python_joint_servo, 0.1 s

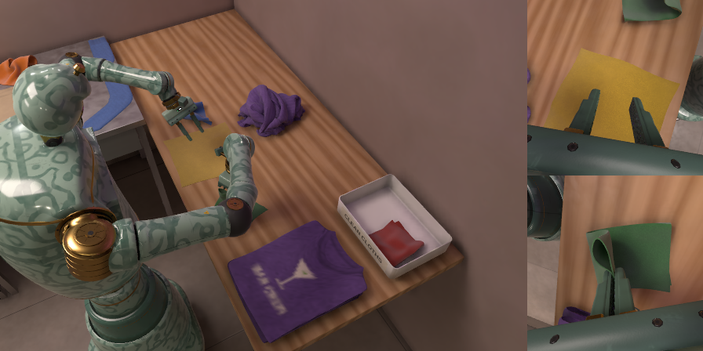R joints 81 7 -95 74 120 -103 -18, 447 -2 894, -20 -2 -98, 87 46 -19, 3. L joints 46 75 -57 115 105 -60 -38, 434 283 942, 27 -48 -83, -96 -14 -23, 40. Torso joints 357. Base. Camera 192 -804 1984, 27 58 -77, 89 -45 -3
right.servo_j([1.421, 0.124, -1.655, 1.297, 2.100, -1.795, -0.317])
right.gripper.move(0.003)
left.servo_j([0.810, 1.308, -0.991, 2.016, 1.829, -1.041, -0.660])
left.gripper.move(0.040)
torso.move(0.357)
base.move(0.000, 0.000, 0.000)

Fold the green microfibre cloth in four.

right.servo_j([1.407, 0.075, -1.649, 1.187, 2.103, -1.809, -0.369])
right.gripper.move(0.000)
left.servo_j([0.809, 1.308, -0.991, 2.016, 1.829, -1.041, -0.661])
